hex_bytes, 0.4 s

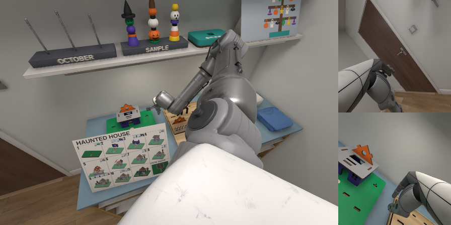R -75 627 596, 0 100 7, -34 -6 94, 8, tips 16 33 135, 17 68 136, 7 47 80, -11 43 71. L -584 528 -134, -39 89 25, 75 46 -47, 104, tips 9 10 133, 25 -112 135, 6 -113 135, -11 -113 131. Base. Head -58 47. Camera 1570, 0 73 68, 100 0 0

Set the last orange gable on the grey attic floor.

3D96688657F66C3802EB3800800800800800800800800800800800800800800800800800800000800800800800800800800800800800800800800800800800800
